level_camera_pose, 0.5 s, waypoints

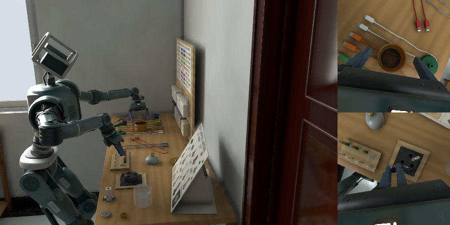R -242 657 1532, 34 90 29, 65 0 -76, 14. L -207 722 2263, 23 83 -52, -91 0 -41, 109. Base. Camera 805, 0 29 96, 100 1 0
R439664633534590529565500424014 L448681816523583448409500459109 B500500500

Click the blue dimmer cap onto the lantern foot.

R439676612535590526560500420008 L448681816523583449409500459109
